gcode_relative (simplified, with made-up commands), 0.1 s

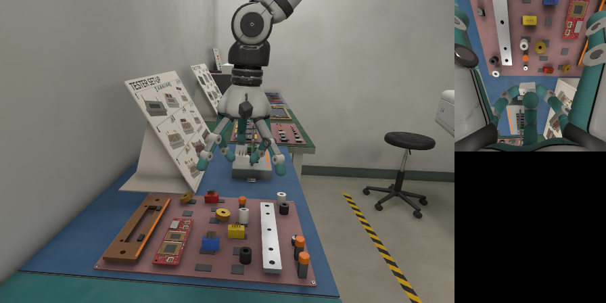R 552 194 118, 4 2 -100, 84 -55 3, 89, tips 0 -119 127, 110 -36 130, 10 15 145, 13 -17 93, -27 -8 146. Camera 358 720 322, 37 -87 -32, -92 -40 2

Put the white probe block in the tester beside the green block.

G91 G1 X5.4 Y-26.0 Z1.9 A0.1 B0.2 C-0.4 S87.7
